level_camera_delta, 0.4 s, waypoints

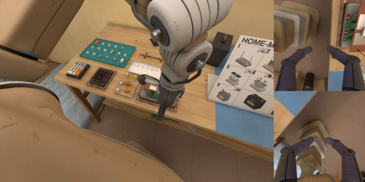R 378 301 4, 0 100 0, 42 0 -91, 25, tips 0 -21 146, 0 21 147. L 83 369 177, 0 100 0, 34 0 94, 34, tips 0 26 146, 0 -25 146. Base. Head 35 56. Camera 522, 0 83 56, 100 0 0

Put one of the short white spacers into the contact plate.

R500500500500500500499t500500500i500500500 L427534615500454499501t500501500i500500500 B500500500
